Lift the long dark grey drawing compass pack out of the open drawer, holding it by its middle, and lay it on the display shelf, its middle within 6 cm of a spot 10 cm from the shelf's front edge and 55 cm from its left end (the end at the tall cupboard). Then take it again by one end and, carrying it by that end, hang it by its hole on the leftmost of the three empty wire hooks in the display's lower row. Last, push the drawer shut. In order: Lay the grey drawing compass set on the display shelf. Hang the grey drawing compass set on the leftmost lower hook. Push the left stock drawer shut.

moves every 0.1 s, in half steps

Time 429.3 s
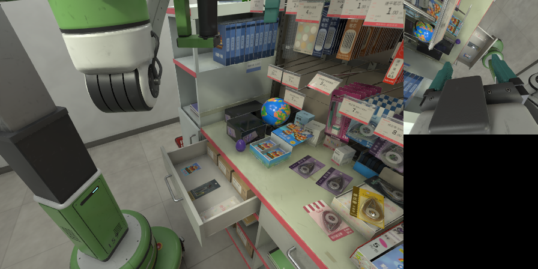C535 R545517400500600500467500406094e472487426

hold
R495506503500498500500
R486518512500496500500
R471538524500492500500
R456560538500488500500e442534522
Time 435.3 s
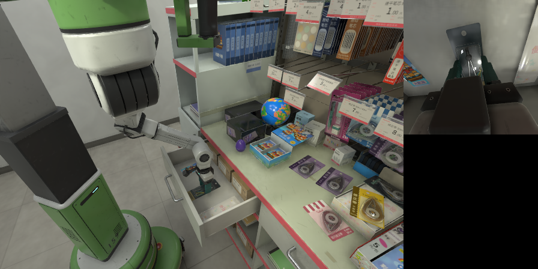C535 R491702419500600500548500412048e427591411

R522438490
R531416484
R534404471
R534404461500502500500
R533406449500504500500
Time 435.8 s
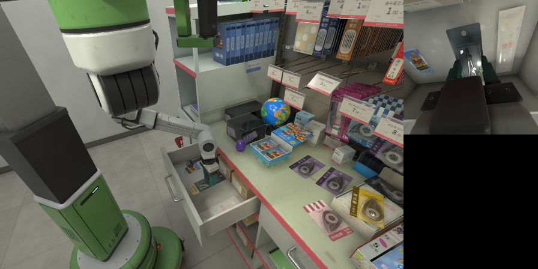C535 R498684415500600500548500412048e425584416

R531410441
R530412437500504500500
R531414435
R538418435500504500500
R546426435499504502500
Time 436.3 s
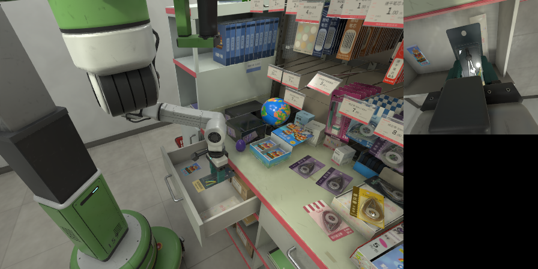C535 R508658398500600501545500411048e430580420

R565446437498504500500
R582468441500502500500
R594486446
R601496451
R606502460
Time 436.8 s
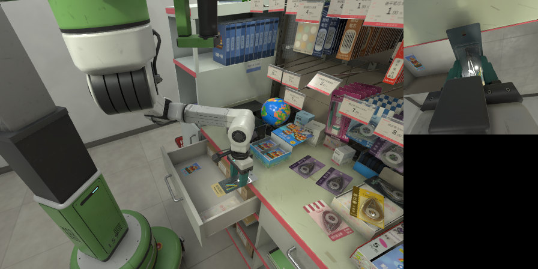C535 R529650383500600500543500410048e456588421

R607502468
R609504484
R609506498
R602514512
R587522518
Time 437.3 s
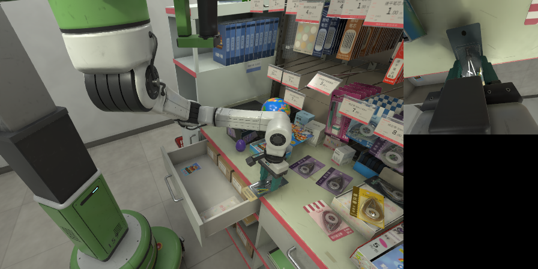C535 R554651379499600500543500410048e483590416

R553528516
R523530509500500498510e515500494
R505520505
hold
hold
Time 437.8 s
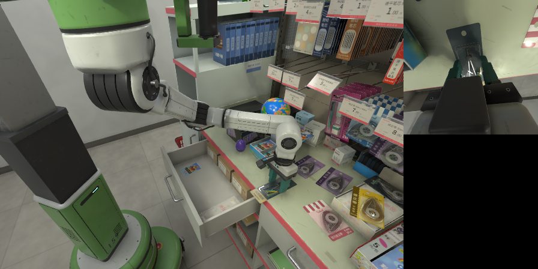C535 R564657381500600500543500410048e489590414

hold
hold
hold
hold
R488498495500500500504
R474496488500500500515
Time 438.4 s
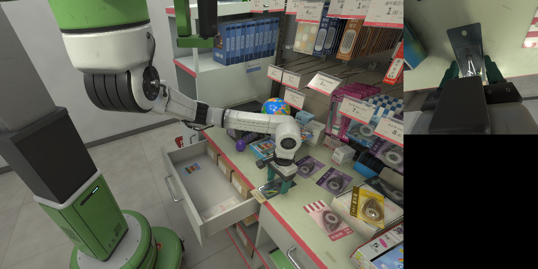C535 R563657381500600500543500410062e488591414

R451494477
R430492468500500500505
R421494462
R423498463
R441500471
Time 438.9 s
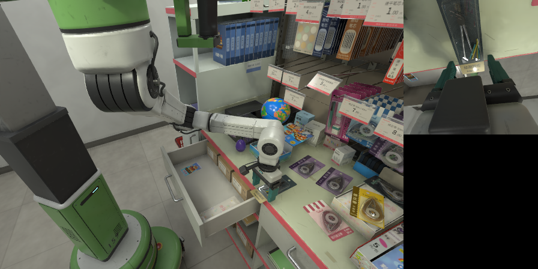C535 R547656373500600500544500410076e475594415

R463500482
R481500490
R493500498
hold
hold
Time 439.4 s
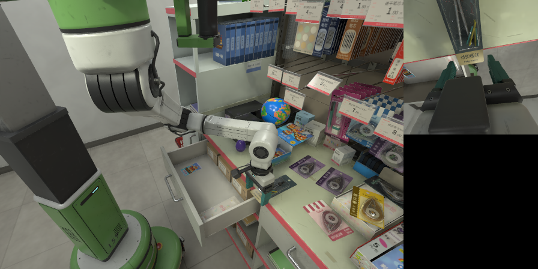C535 R542656371500600500544500410076e471595415

hold
R500508500500500500497
R500516500
R500518498
R500516498
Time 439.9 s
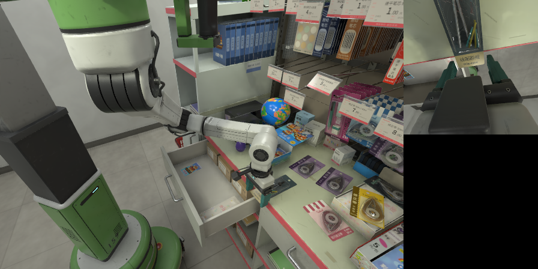C535 R542659370500600500544500410073e471596414

R500512500500500500497
hold
hold
R500498500500500500488
hold
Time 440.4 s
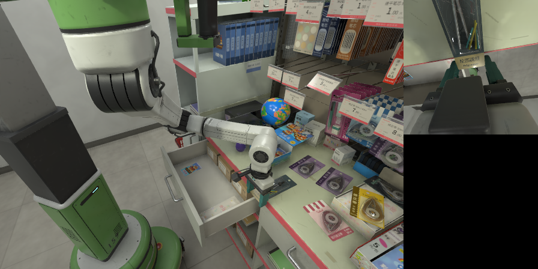C535 R542661371500600500544500410062e471596414

hold
hold
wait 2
R499484502503500495500
R498468509505500488500
R495446520511500479500
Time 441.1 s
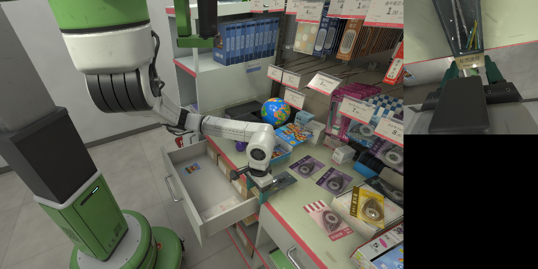C535 R541656372505600502543500410061e470595415

R492434535514500472500e451464535
R488436550516502465500
R487448563516500465500
R484458568518500465500
R484462570518500463500
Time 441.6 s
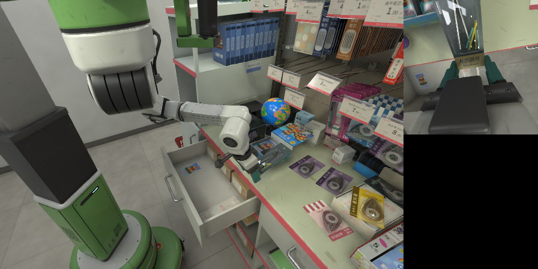C535 R538642386535592517543500410061e451586422

R484464570518500463500
R485464572516500465500
R485464572516500465500
R485462572518500463500
R487460575518500463500
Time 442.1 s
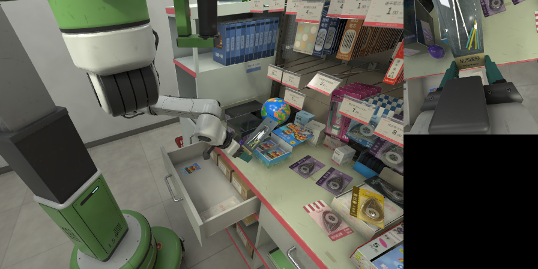C535 R534634403560575529543500410061e424576420

R495460580518500463500
R510460590518500465500
R524460597516500465500
R543464599513500468500
R555468598512498472500
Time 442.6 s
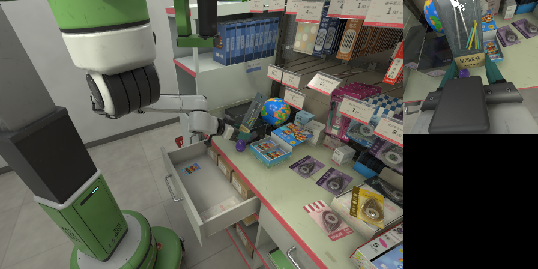C535 R540623429580546538543500410061e411573414

R566472593511498477500
R569472588510500481500
R563462571509500486500e551498533
R554452553505500488500e543484535
R541444533e532474531
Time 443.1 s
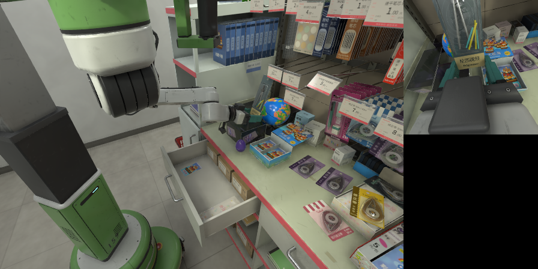C535 R555613448586532541543500410061e423574421

R529442520e523466527
R519450510e518466522
R514462505e513472518
R509478502
hold
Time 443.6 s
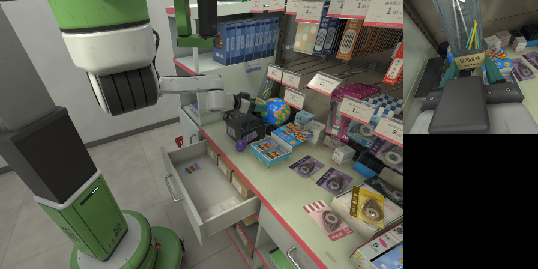C535 R559603450586531541543500410061e427566426

hold
hold
R507502502
R515506504
R518508508
R518508508
